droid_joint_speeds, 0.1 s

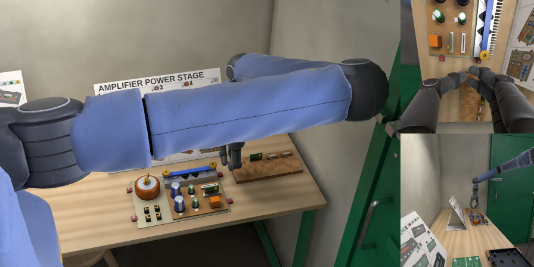R joints 68 95 -93 111 -62 -8 106, 463 -707 96, 7 1 -100, 100 -4 7, 2, tips 0 -13 176, 15 12 178, -15 12 178. Torso joints 830. Base. Camera -591 -313 1180, 73 -21 -65, -27 -96 -1

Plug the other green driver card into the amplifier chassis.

[-0.03, -0.15, 0.12, -0.62, -0.04, 0.24, -0.40, 0.98, 0.000, 0.000, 0.000, 0.000, 0.000, 0.000, 0.000, 0.000, 0.000, 0.000, 0.000, 0.000, 0.00]
